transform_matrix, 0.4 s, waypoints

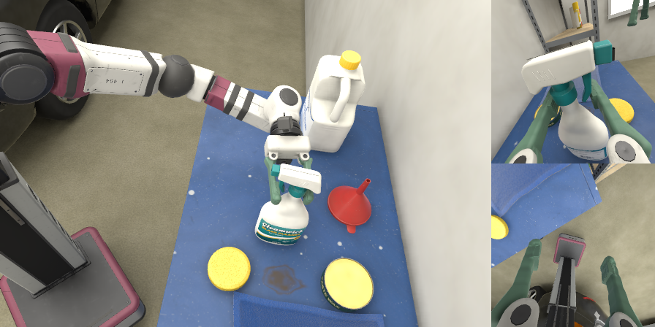R 522 78 230, 0 0 -100, 0 -100 0, 100. L 443 510 200, 79 -58 -17, -59 -81 0, 45. Camera 593 194 745, -39 43 -81, 63 77 11
right matrix: 1.000 -0.001 -0.001 0.522 -0.001 -1.000 -0.002 0.078 -0.001 0.002 -1.000 0.230; gripper: 0.100
left matrix: 0.140 -0.593 0.793 0.443 -0.104 -0.805 -0.583 0.510 0.985 -0.001 -0.174 0.200; gripper: 0.045

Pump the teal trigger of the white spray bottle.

right matrix: 1.000 0.000 0.000 0.521 0.000 -1.000 -0.001 0.077 0.000 0.001 -1.000 0.231
left matrix: 0.139 -0.594 0.792 0.439 -0.100 -0.804 -0.586 0.504 0.985 0.002 -0.171 0.201; gripper: 0.066
